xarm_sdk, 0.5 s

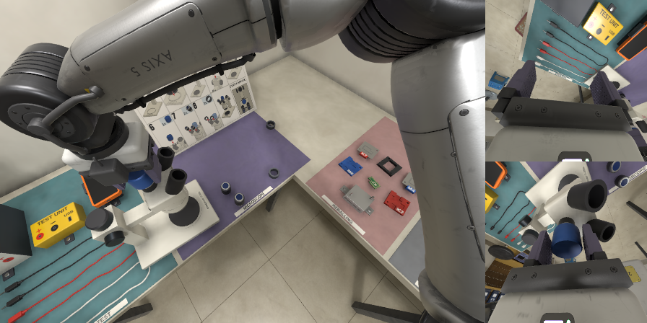R 445 76 273, 0 0 -100, -22 -98 0, 52. L 460 459 254, 0 0 -100, 56 -83 0, 94. Base. Camera 222 -28 575, 48 -22 -85, -42 -91 0
right.set_servo_cartesian([445.3, 76.4, 273.1, -179.9, -0.2, -12.5])
right.set_gripper_position(469)
left.set_servo_cartesian([460.1, 459.4, 253.8, -179.9, 0.0, 34.2])
left.set_gripper_position(850)
base.move(0.0, 0.0, 0.0)

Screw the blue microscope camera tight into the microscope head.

right.set_servo_cartesian([445.1, 75.8, 273.2, -180.0, -0.3, 50.5])
right.set_gripper_position(464)
left.set_servo_cartesian([459.8, 459.1, 254.0, -180.0, 0.2, 34.1])
base.move(-0.1, 0.0, 0.0)
